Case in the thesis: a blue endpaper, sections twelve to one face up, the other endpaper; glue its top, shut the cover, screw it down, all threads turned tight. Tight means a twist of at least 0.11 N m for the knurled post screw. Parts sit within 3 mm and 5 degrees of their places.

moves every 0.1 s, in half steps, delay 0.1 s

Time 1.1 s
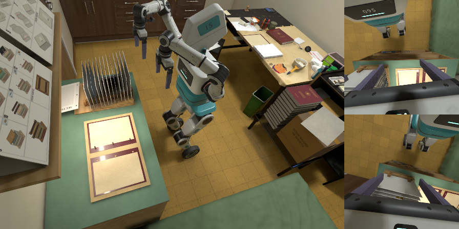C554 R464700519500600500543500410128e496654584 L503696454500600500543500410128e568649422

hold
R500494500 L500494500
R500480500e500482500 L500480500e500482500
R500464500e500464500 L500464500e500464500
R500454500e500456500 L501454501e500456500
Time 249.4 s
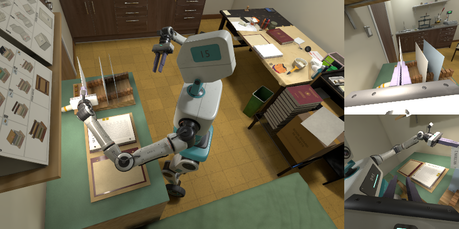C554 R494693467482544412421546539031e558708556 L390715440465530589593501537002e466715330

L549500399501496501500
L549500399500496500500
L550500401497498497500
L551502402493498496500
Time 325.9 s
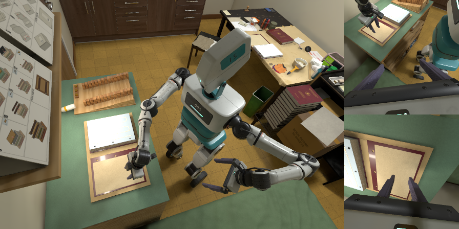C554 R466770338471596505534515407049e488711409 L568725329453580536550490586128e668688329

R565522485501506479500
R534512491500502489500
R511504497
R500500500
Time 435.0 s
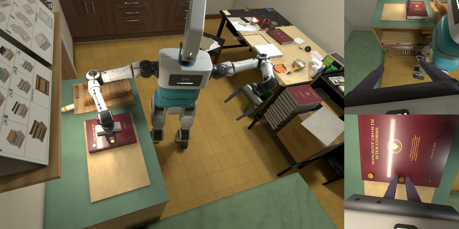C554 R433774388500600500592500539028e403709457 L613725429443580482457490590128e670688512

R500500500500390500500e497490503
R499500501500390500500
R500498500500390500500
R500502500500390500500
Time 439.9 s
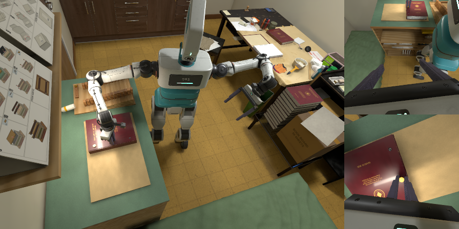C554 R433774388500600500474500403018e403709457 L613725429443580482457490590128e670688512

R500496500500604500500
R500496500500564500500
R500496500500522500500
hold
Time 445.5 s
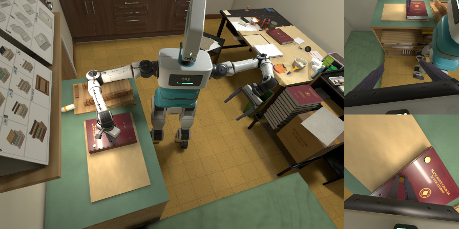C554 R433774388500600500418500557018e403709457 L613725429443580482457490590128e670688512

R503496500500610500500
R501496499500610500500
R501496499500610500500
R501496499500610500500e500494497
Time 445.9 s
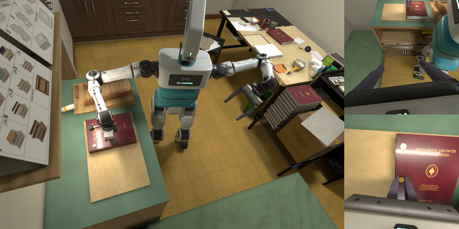C554 R433774388500600500487500599018e403709457 L613725429443580482457490590128e670688512

R501496499500610500500
R501496499500610500500
R501496499500610500500
R501496499500610500500
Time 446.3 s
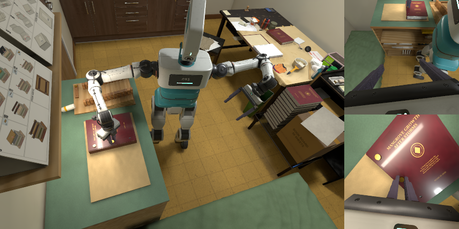C554 R433774388500600500564500576018e403709457 L613725429444580482457490590128e670688512

R501496499500610500500
R501496499500610500500
R501496499500610500500
R501496499500610500500
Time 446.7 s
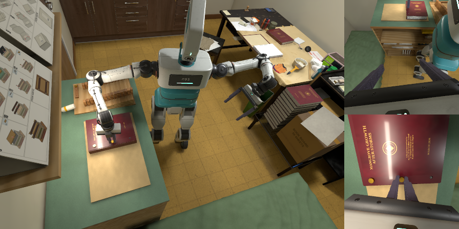C554 R433774388500600500600500504018e403709457 L613725429443580482457490590128e670688512

R501496499500610500500
R501496499499610501500
R500496500499610501500e499494501
R500496500500610500500
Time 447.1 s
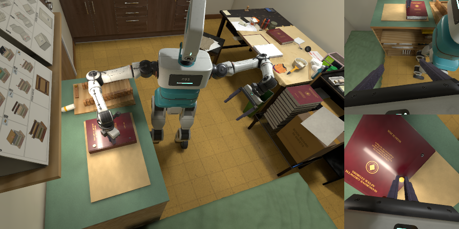C554 R433774388500600500570500429018e403710457 L613725429443580482457490590128e670688512

R500496500500612500500
R500496500500612500500
R500496500500610500500
R500496500500610500500
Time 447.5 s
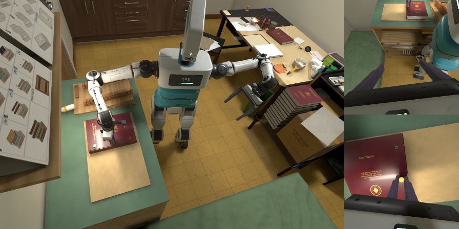C554 R433774388500600500494500400018e403709457 L613725429443580482457490590128e670688512

R500496500500610500500
R500496500500602500500
R500496500500564500500
hold
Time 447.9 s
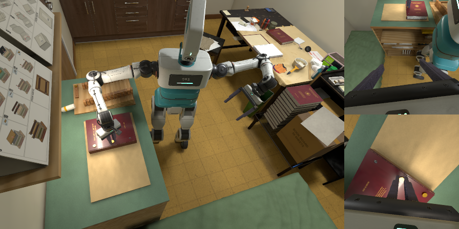C554 R433774388500600500427500432018e403710457 L613725429443580482457490590128e670688512

hold
hold
R500496500500500500510
hold
hold
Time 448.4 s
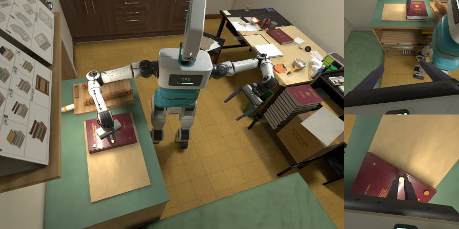C554 R433774388500600500424500435019e403710457 L613725429443580482457490590128e670688512

hold
R501502501500476500500
R501502501500432500500e497490503
R499502501500400500500
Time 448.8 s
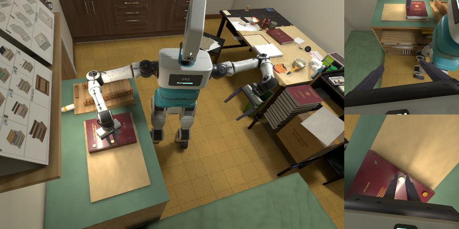C554 R433774388500600500434500425028e403710457 L613725429443580482457490590128e670688512

R500500500500390500500
R500502500500390500500
R500502500500390500500
R500500500500390500500
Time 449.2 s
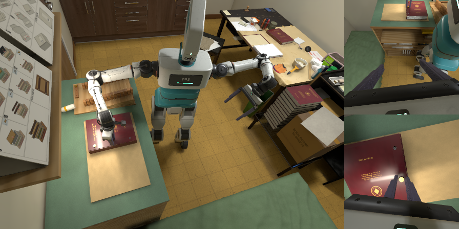C554 R433774388500600500510500400028e403709457 L613725429443580482457490590128e670688512

R500500500500390500500
R500500500500390500500
R500502500500390500500
R500502500500390500500
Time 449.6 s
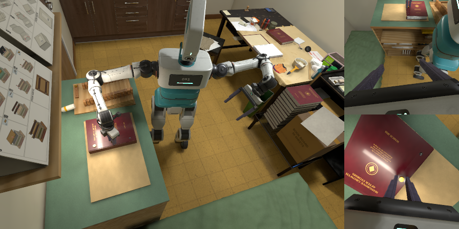C554 R433774388500600500580500440028e403709457 L613725429443580482457490590128e670688512

R500500500500390500500
R500500500500390500500
R500500500499390501500
R500500500499390501500
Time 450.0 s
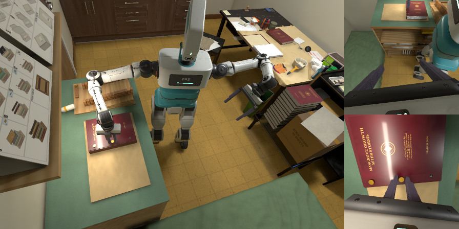C554 R433774388500600500598500519028e403709457 L613725429443580482457490590128e670688512

R500500500500390500500
R500500500500390500500e500494497
R500500500500390500500
R500500500500390500500
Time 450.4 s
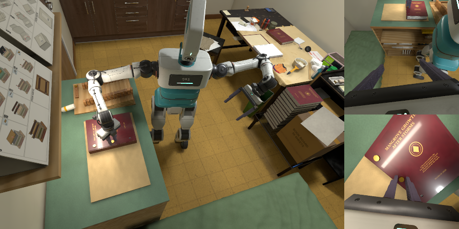C554 R433774388500600500552500586028e403709457 L613725429443580482457490590128e670688512

R500502500500390500500
R500500500499390501500
R500498500499390501500
R500498500500390500500
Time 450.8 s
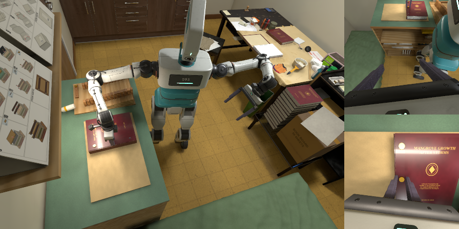C554 R433774388500600500471500596028e403709457 L613725429443580482457490590128e670688512

R500500500500390500500
R500502500500390500500
R500500500500390500500
R500500500500390500500e499494501
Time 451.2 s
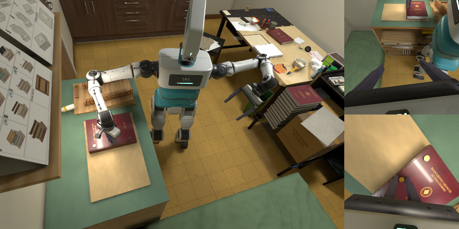C554 R433774388500600500410500543028e403709457 L613725429443580482457490590128e670688512

R500500500500390500500
R500500500500416500500
R500500500500460500500
hold
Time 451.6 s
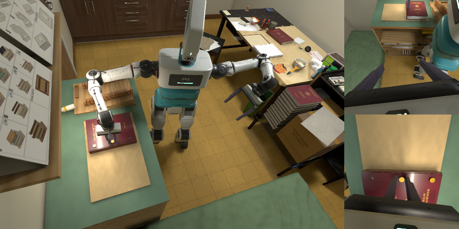C554 R433774388500600500403500476028e403708457 L613725429443580482457490590128e670688512

R500500500
R500500500500500500473
hold
hold
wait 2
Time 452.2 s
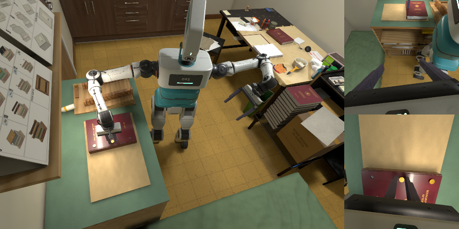C554 R433774388500600500403500475018e403708457 L613725429443580482457490590128e670688512

hold
R500500500500526500500
R500500500500570500500
R500498500500600500500
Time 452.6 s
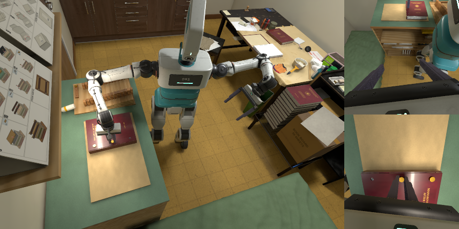C554 R433774388500600500401500490017e403709457 L613725429443580482457490590128e670688512

R501498501500608500500
R501496501500610500500
R501496501500610500500
R501496499500610500500
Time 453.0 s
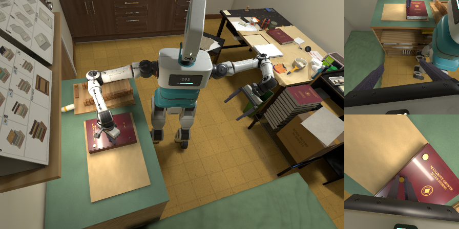C554 R433774388500600500424500565017e403709457 L613725429444580482457490590128e670688512

R501496499500610500500
R501496499500610500500e500494497
R501496499500610500500
R501496499500610500500
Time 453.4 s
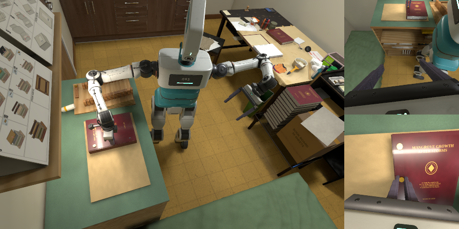C554 R433774388500600500497500600017e403709457 L613725429443580482457490590128e670688512

R501496499500610500500
R501496499500612500500
R501496499500612500500
R501496499500610500500
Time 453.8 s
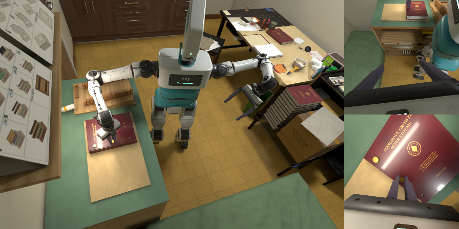C554 R433774388500600500572500569017e403709457 L613725429443580482457490590128e670688512

R501496499499610499500
R501496499497612500500
R501498501500612500500
R501498501501612499500e500494497
